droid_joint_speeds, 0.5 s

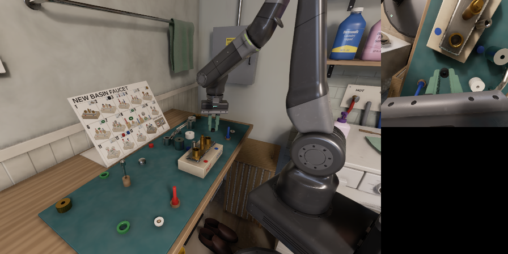R joints -17 24 105 0 51 51, 443 48 111, 0 0 -100, 56 83 0, 18. Torso joints 485. Base. Camera -89 521 441, 76 -50 -42, -55 -83 0

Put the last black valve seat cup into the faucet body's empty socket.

[-0.31, -0.17, 0.05, 0.01, 0.12, -0.21, 0.89, 0.000, 0.000, 0.000, 0.000]
